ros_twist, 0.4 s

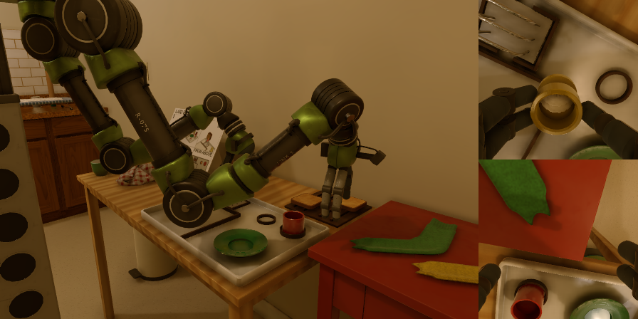R 463 -503 912, 0 0 -100, -95 -33 0, 107, tips 0 -62 146, 12 62 147, -12 61 147. L 455 -164 876, 0 1 -100, 40 -92 -1, 37, tips 0 27 145, 12 -27 147, -12 -27 146. Base. Camera -132 -887 1201, 61 75 -27, 77 -63 -2

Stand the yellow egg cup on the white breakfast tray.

right_twist: {linear: {x: 0.000, y: 0.000, z: 0.000}, angular: {x: 0.00, y: 0.00, z: 0.00}}
right_gripper: {position: 0.107}
right_thumb: {thumb_x: 0.000, thumb_y: 0.000, thumb_z: 0.000}
right_index: {index_x: 0.000, index_y: 0.000, index_z: 0.000}
right_middle: {middle_x: 0.000, middle_y: 0.000, middle_z: 0.000}
left_twist: {linear: {x: 0.036, y: -0.145, z: -0.073}, angular: {x: 0.01, y: -0.01, z: -0.33}}
left_gripper: {position: 0.022}
left_thumb: {thumb_x: 0.000, thumb_y: 0.000, thumb_z: 0.000}
left_index: {index_x: 0.000, index_y: 0.000, index_z: 0.000}
left_middle: {middle_x: 0.000, middle_y: 0.000, middle_z: 0.000}
cmd_vel: {linear: {x: 0.000, y: 0.000}, angular: {z: 0.000}}
